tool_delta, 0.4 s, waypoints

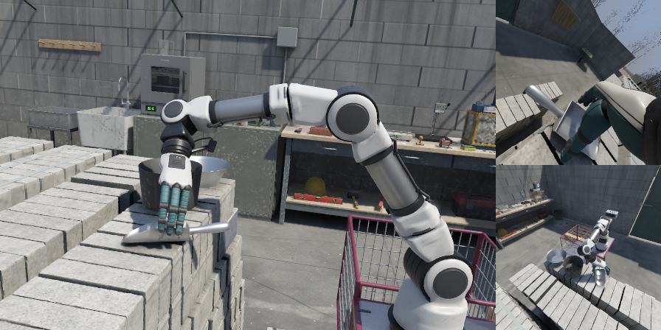R -130 334 767, -11 98 -15, 21 -13 -97, 96, tips 15 -9 124, 21 101 126, 4 103 125, -12 104 122. Camera 1481, 2 26 97, 100 -7 0

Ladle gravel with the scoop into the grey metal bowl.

R501499509500500500500t500499499i500502500m500499500r500501500
